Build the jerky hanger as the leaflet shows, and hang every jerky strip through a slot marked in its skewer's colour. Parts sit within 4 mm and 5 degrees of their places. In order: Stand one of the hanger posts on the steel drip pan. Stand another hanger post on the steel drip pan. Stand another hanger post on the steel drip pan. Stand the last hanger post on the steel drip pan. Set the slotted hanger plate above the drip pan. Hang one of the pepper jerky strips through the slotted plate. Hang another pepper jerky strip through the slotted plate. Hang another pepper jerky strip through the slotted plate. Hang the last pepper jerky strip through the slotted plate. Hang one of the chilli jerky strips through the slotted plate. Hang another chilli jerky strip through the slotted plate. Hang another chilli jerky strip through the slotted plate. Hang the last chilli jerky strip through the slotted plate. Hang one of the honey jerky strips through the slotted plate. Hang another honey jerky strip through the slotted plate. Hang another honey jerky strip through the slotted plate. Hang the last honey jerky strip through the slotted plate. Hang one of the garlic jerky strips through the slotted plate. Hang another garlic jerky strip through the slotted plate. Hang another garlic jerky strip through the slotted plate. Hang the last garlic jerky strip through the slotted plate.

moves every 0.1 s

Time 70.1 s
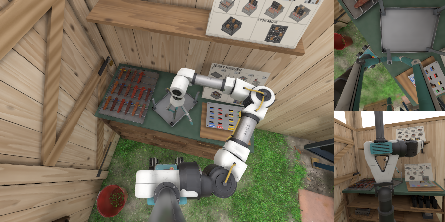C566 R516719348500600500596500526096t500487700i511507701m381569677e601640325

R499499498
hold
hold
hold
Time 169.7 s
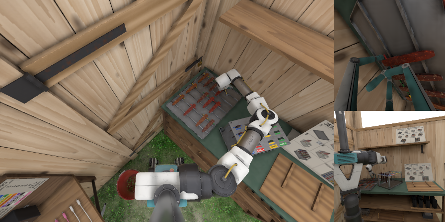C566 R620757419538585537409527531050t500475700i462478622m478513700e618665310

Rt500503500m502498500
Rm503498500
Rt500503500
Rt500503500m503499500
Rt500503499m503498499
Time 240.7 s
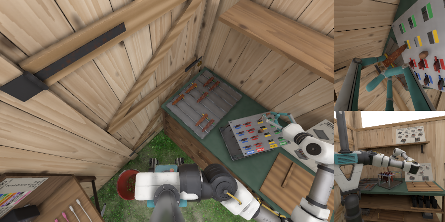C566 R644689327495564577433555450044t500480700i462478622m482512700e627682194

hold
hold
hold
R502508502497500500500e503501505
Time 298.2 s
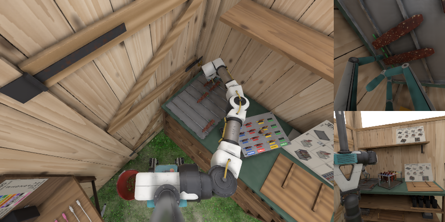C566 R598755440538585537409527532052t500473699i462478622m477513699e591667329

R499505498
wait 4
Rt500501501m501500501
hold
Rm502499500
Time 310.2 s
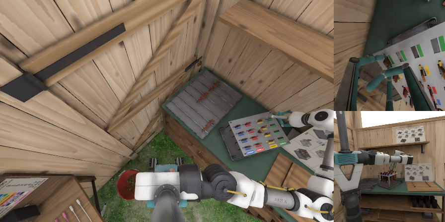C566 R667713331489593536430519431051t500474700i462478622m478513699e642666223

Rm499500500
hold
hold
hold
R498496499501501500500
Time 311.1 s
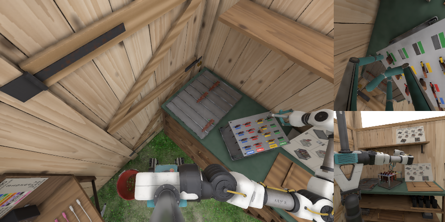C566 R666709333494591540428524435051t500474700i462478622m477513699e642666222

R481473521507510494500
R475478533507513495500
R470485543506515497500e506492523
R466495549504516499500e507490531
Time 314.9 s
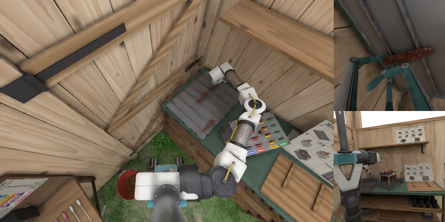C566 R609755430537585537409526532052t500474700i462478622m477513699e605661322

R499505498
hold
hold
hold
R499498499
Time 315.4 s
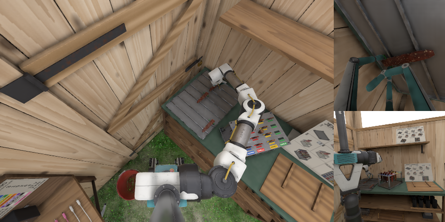C566 R609757429537585537409526532052t500474700i462478622m477513699e605662322

hold
Rt500501501m501499501
hold
Rt500502500m502499500
Rt500503500m503499500
Rt500503500m503499500
Rt500503500m503499500
Rt500504499m503498499
Rt500504499
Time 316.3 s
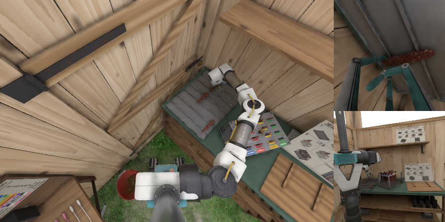C566 R609757430537585537409526532046t500478700i462478622m481512700e605662322

Rt500504499m503497499
Rm502496499
hold
hold
R498495498
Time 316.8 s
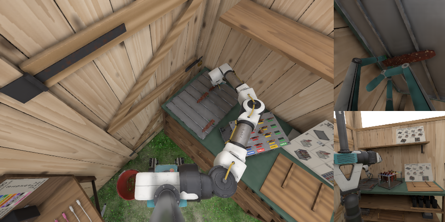C566 R609757430537585537409526532045t500479700i462478622m481511700e605662322

R497491497
R496481495501499499500
R494472493
R489459489500498499500
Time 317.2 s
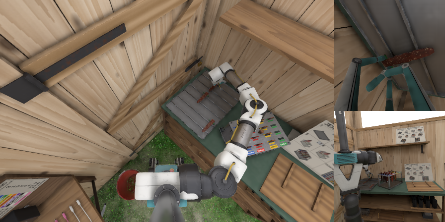C566 R608752429538584538409526531045t500479700i462478622m481511700e607659320

R485450485500497499500
R483442480500496499500
R483440475501494498500e522469481
R486440468501492498500
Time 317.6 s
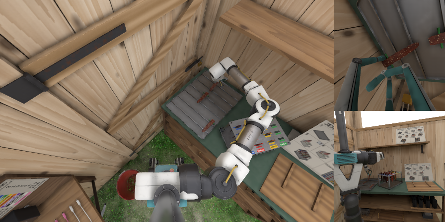C566 R603735423537584540408527527044t500480700i462478622m481511700e613650315

R490443462501491497500
R498448456501489497500
R506452451501488497500
R516458447501487497500
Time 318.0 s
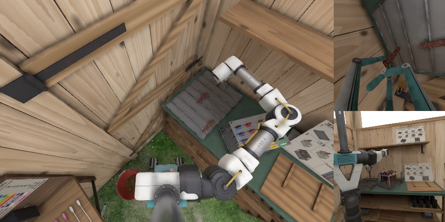C566 R602716410534582547406530517044t500480700i462478622m481510700e625642302

R522461445501487496500
R527464443501487496500
R528465443501486496500
R529466443501486496500
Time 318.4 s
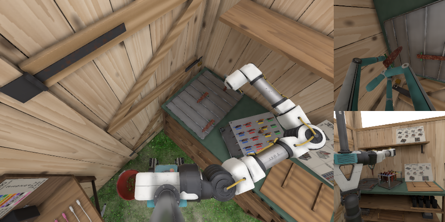C566 R610704393530579553406534502044t500480700i462478622m481510700e638643280

R529467443501486496500
R529467443502487496500
R529467443502487496500
R530467443502487496500
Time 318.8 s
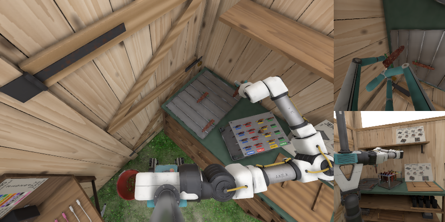C566 R619693375524577559408538488044t500480700i462478622m481511700e645651255

R530467443501486496500e501538431
R531469444501486496500
R532471444502485497500
R535475444502485497500
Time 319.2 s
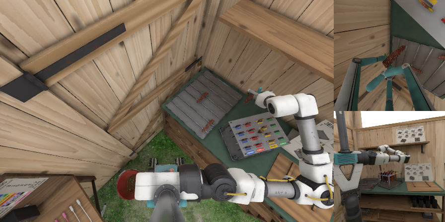C566 R628684359518575564412542476045t500480700i462478622m481511700e645664234

R538479444502485496500e484539447
R542484445502485495500e482538454
R544489447502485495500e481536459
R546495448502485496500e482529466
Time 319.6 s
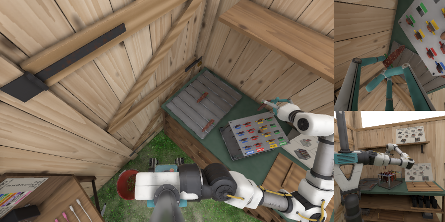C566 R643677339509572569421547461045t500480700i462478622m481511700e639677218

R546499450502486496500e483525471
R543506455502487496500e484522476
R537511462502488496500e486519481
R527516472501491497500e488515485
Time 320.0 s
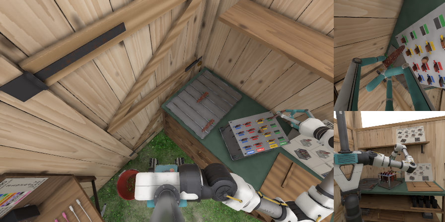C566 R658678324500570571430551450045t500480700i462478622m481511700e634684209

R518517481500494498500e491512490
R509515490
R503510496
R500505499
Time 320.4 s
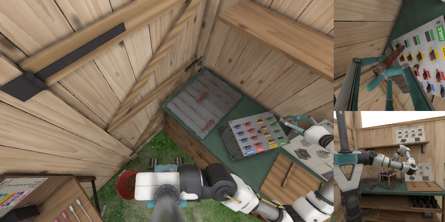C566 R662683319497570571434552446045t500480700i462478622m481511700e631688206

R499502500
hold
hold
hold
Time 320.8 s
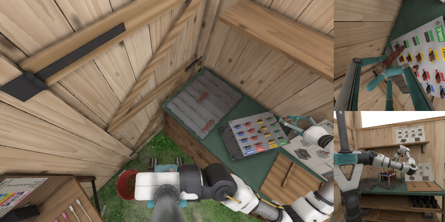C566 R663684319498570571434552446045t500480700i462478622m481511700e631688205

hold
hold
hold
R499498501
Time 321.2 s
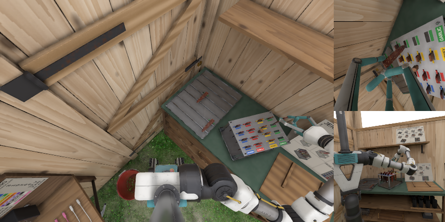C566 R663684319498570571434552446045t500480700i462478622m481511700e631688205

hold
hold
R498499501
R498499500
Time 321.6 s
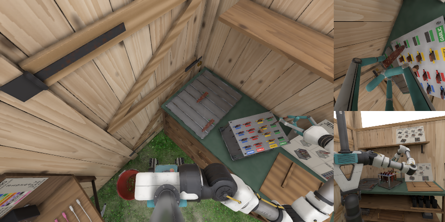C566 R663684320498570571434552446045t500480700i462478622m481511700e631688205

hold
hold
R499500500
R500501499500499500500
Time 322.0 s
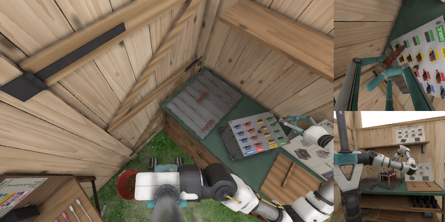C566 R663684320498570571434552446045t500480700i462478622m481511700e631688205

R501502498500498500500
R502502497
R502503498500498500500
R501503499
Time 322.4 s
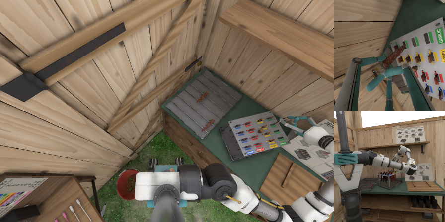C566 R663685319496570571434552445045t500480700i462478622m481511700e631688205

R499505502
R498506504
R498507503
R498507501
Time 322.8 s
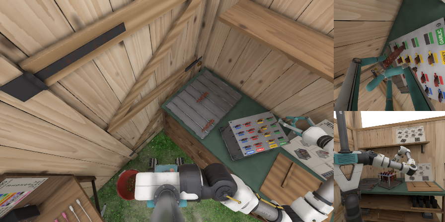C566 R664688320496570571435552445045t500480700i462478622m481511700e630689205

R499505500
hold
hold
hold
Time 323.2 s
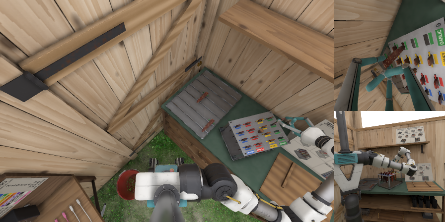C566 R664689320496570571435552445045t500480700i462478622m481511700e630689204

hold
R501506501497500500500e502500504
R503514503494501500500e504497506
R505518505490501501500
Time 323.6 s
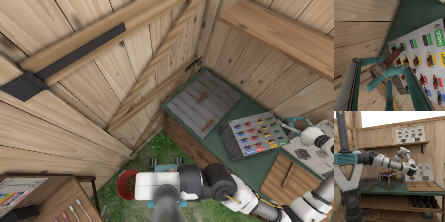C566 R664692320496572569435550444045t500480700i462478622m481511700e630689205

R506518506487501502500
R507517506483501503500
R507518506480502504500
R507519506480502504500
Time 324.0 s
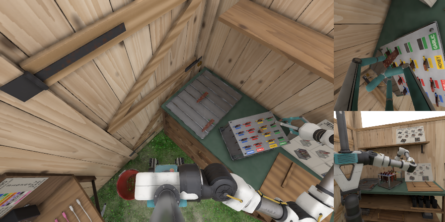C566 R667699321494583556433538437045t500480700i462478622m481511700e635681210

R505521506481502504500e517474528
R504523504484501503500e512482523
R502524502488501502500e508490518
R501522500
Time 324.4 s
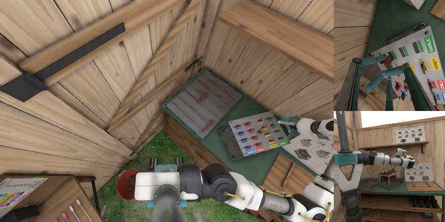C566 R668707321491592539430522432045t500480700i462478622m481511700e640674217

R500519498
R500513498499500499500
hold
R499501499
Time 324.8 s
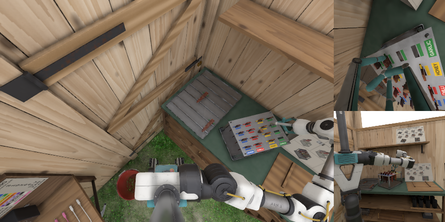C566 R669713321491593536430520431045t500480700i462478622m481511700e640674217

R498499499500500500500
hold
hold
hold
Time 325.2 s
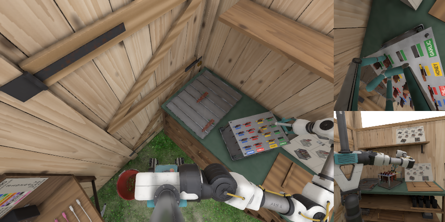C566 R669713321491593536430520431045t500480700i462478622m481511700e639674217

hold
R499498498
hold
hold
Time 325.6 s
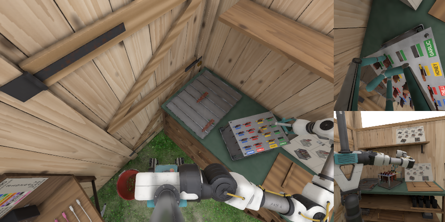C566 R669713320491593536430520431045t500480700i462478622m481511700e639674217

hold
Rt500498499m498501500
Rt500499499
Rt500498500m498501500
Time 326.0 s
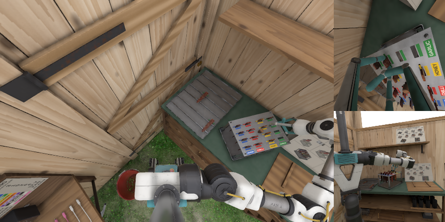C566 R669713320491593536430520431046t500479699i462478622m480512700e639674217

Rt500497501
Rt500496501
hold
Rt500498500m499501500
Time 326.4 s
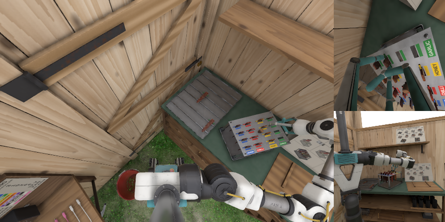C566 R669713320491593536430520431050t500475700i462478622m478512700e639674217

hold
hold
hold
hold
R498496500501500499500
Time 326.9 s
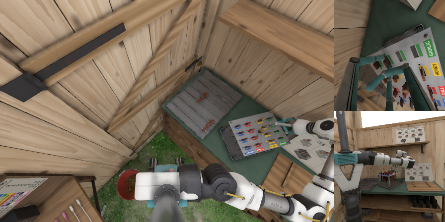C566 R669713320491593536430520431052t500474700i462478622m477513700e639674217

R498492500502501498500
R495485501503503497500
R490478504505505496500
R481474512506507495500e499503499
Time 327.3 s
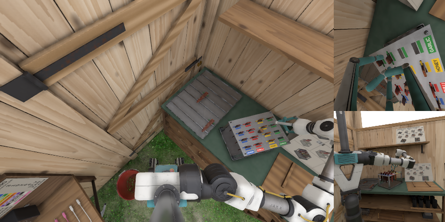C566 R668708321496592540428525435052t500474700i462478622m477513700e639674215

R472473521506510495500e501500503
R462477531505513496500e504497511
R455482538503514498500e508490520
R450490543502515500500e510486527
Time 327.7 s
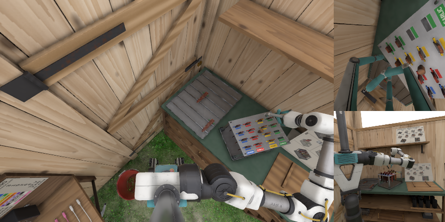C566 R656701332506589544421531447052t500474700i462478622m477513700e640673218

R448496546501516501500e512480534
R447502547501516502500e511477540
R446507546500516503500e511473543
R447511546501516503500e508472548
